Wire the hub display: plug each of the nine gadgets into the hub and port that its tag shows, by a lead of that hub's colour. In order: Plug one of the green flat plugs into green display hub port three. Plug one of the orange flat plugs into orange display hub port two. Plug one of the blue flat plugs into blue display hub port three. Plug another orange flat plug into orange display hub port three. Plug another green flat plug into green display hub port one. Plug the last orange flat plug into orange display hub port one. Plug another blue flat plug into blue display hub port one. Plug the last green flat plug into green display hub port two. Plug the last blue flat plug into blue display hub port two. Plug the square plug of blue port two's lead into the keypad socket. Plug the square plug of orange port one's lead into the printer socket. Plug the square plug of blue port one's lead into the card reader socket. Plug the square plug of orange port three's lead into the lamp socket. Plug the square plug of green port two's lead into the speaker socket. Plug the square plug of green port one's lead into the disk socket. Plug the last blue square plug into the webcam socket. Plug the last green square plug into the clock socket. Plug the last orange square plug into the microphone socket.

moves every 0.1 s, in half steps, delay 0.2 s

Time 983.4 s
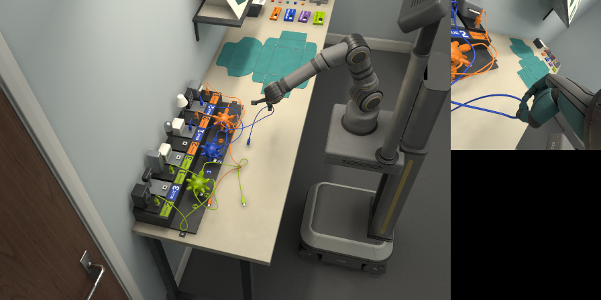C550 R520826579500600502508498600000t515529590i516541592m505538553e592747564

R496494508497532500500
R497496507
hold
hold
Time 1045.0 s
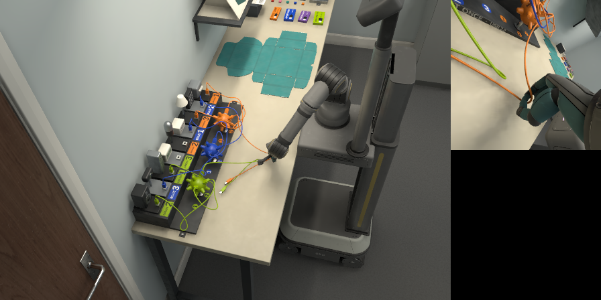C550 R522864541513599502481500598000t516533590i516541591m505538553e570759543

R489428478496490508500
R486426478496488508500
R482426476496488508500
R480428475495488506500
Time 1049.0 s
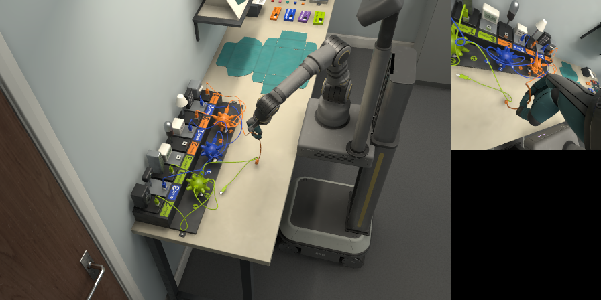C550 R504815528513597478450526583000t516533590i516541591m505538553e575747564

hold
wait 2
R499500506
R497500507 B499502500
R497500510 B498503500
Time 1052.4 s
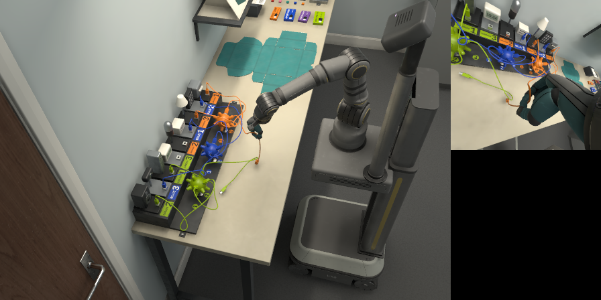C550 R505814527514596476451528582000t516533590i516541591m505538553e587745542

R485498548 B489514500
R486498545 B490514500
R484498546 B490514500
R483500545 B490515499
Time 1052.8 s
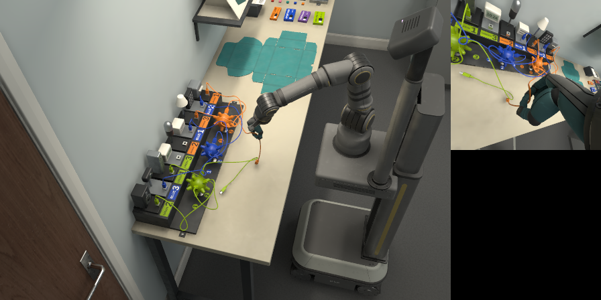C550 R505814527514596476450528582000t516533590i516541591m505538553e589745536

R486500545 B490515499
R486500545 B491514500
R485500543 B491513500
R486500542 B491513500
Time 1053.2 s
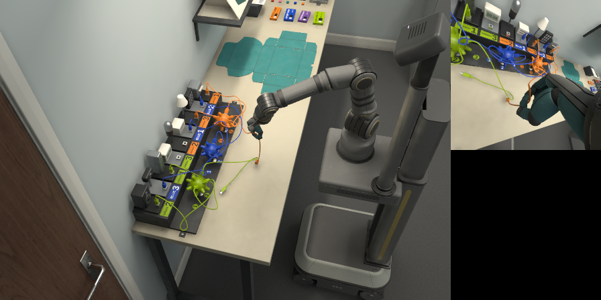C550 R505814527514596476451528582000t516533590i516541591m505538553e590745529

R487498539 B491513500
R489498540 B491513500
R487500539 B491512500
R488500538 B492511500
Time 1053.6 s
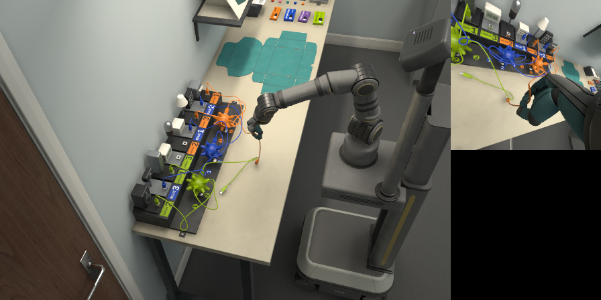C550 R505814526514596476451528582000t516533590i516541591m505538553e590745523

R489500535e489504491 B493511500
R489498535 B493511500
R489498533 B493510500
R491498531 B493509500
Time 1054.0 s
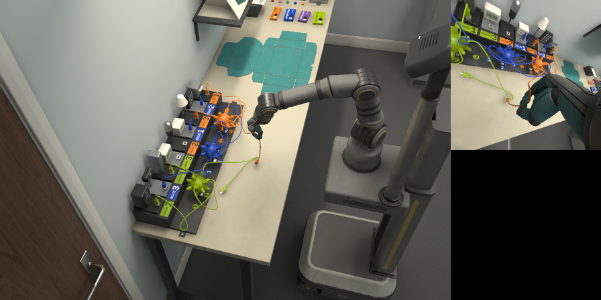C550 R505814527514596476451528582000t516533590i516541591m505538553e591746517

R491500531 B493509500
R491500529 B494509500
R490500524 B495508500
R490500524 B495507500
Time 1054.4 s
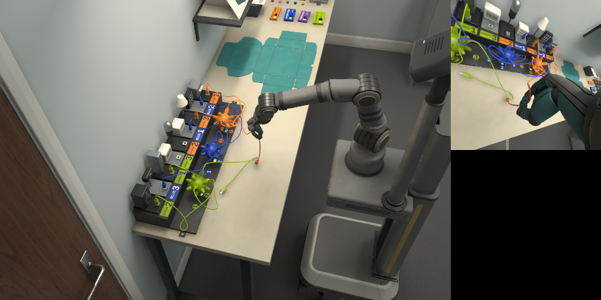C550 R505814527514596476451528582000t516533590i516541591m505538553e591746511

R492500523 B496506500
R495500521 B496505500
R496500518 B497505500
R496500515 B497504500
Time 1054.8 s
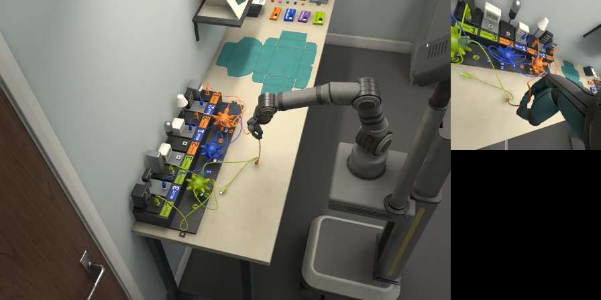C550 R505814527514596476451528582000t516533590i516541591m505538553e590747507

R497498512 B498503500
R495500511 B498503500
R497498510
B499501500
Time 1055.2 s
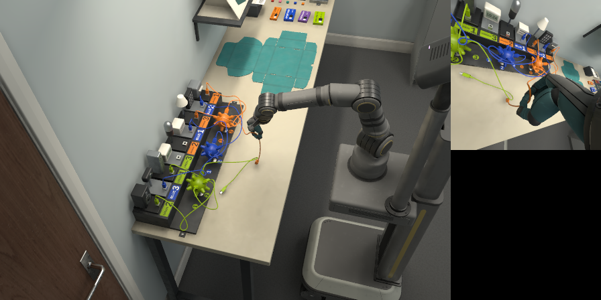C550 R505814527514596476451528582000t516533590i516541591m505538553e590747505

hold
R501500504
hold
hold
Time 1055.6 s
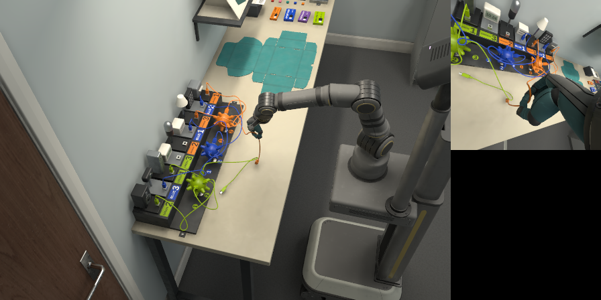C550 R505814527514596476451528582000t516533590i516541591m505538553e590747504

hold
R504492505499498498500
R507482507
R514470512495494496500
R520460518495492496500
R524454522492490496500
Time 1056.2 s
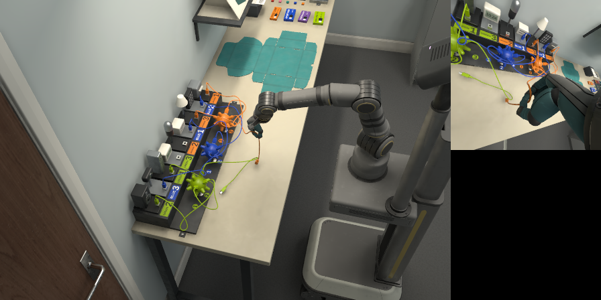C550 R505814528514596476450528582000t516533590i516541591m505538553e590747505

R526454528494488495500
R526458533495488496500
R527464537496486495500
R527470544498484497500
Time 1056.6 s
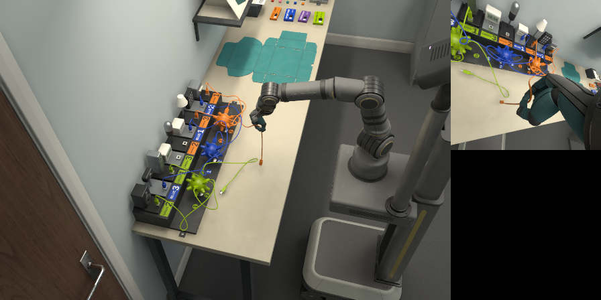C550 R509807530518595473447532579000t516533590i516541591m505538553e593746508

R526476550499482498500
R523482552500482500500
R520488557500482500500
R515494558500484500500
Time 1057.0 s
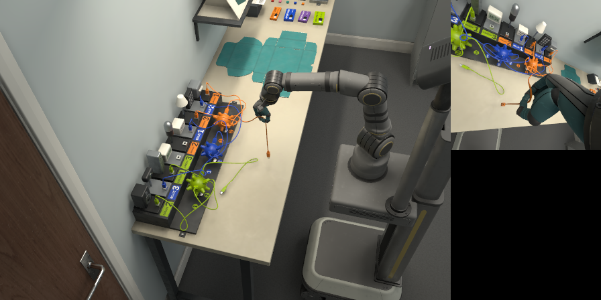C550 R513802536522594473441534573000t516533590i516541591m505538553e596745511

R511498559500484500500
R506504560500486500500
R501508559500486500500
R496514560500486500500
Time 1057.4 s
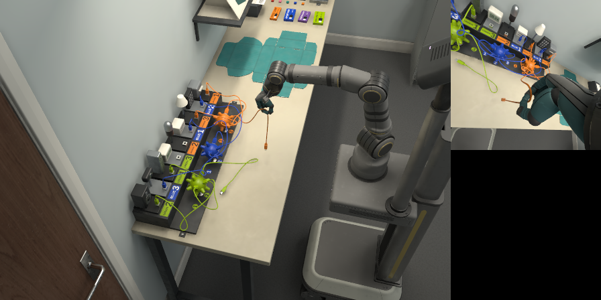C550 R516801545524594476435534568000t516533590i516541591m505538553e597744513

R492520557500486500500
R487524554500486500500
R484528549500486500500
R482526540500488500500
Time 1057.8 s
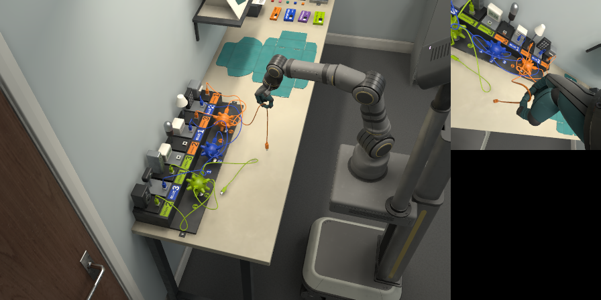C550 R516802554526594477430534562000t516533590i516541591m505538553e593746513

R485520531
R491512519500494500500
hold
hold
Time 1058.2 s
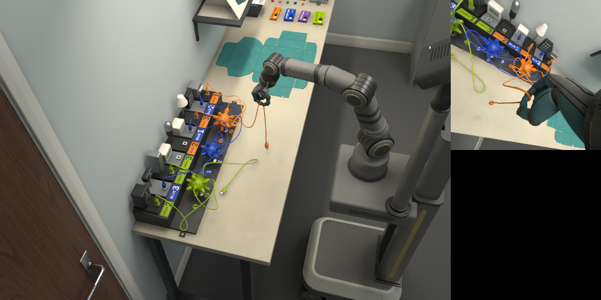C550 R514806561527594479426535557000t516533590i516541591m505538553e586748513

hold
hold
hold
hold
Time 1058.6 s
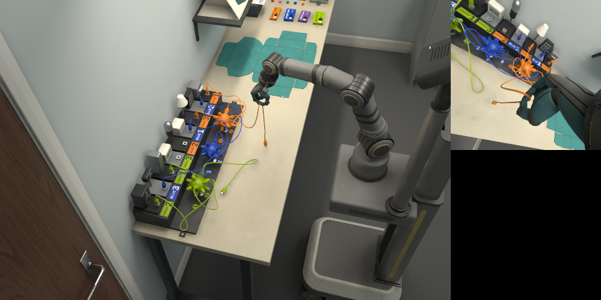C550 R513807562528594479425535556000t516533590i516541591m505538553e585748514

hold
hold
hold
hold
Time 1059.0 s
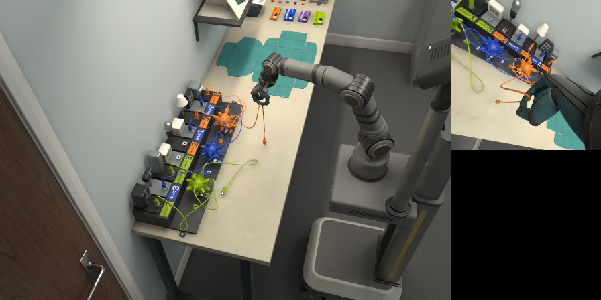C550 R513807562528594479425535556000t516533590i516541591m505538553e585748514

hold
hold
hold
hold
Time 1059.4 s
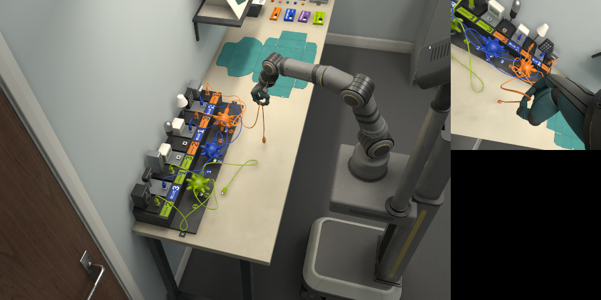C550 R513807562528594479425535556000t516533590i516541591m505538553e585748514

hold
hold
hold
hold
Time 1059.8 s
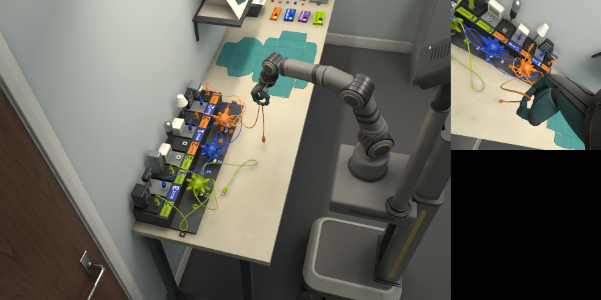C550 R513807562528594479425535556000t516533590i516541591m505538553e585748514

hold
hold
hold
hold
